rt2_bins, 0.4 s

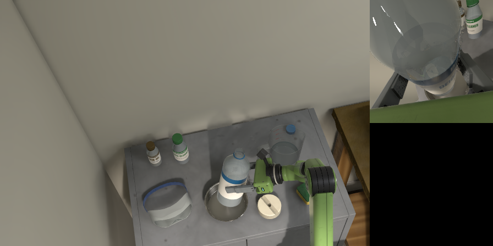R 368 176 172, 26 92 -29, 92 -33 -23, 78. Camera -353 268 1605, 56 1 -83, -17 -98 -12

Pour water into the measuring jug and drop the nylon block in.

0 122 150 124 97 100 156 77
